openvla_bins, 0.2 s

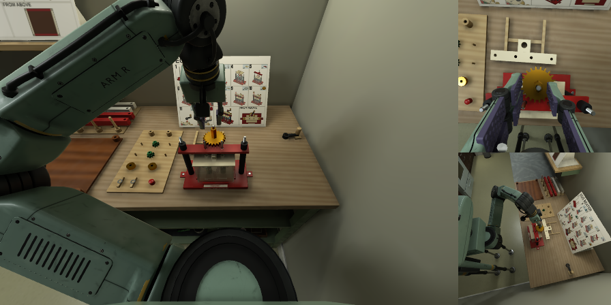R -52 -93 422, -2 39 92, 100 -3 3, 34. Base. Head 0 48. Camera 475, 0 -67 -74

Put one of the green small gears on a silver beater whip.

107 118 129 123 119 113 82 128 128 128 128 128
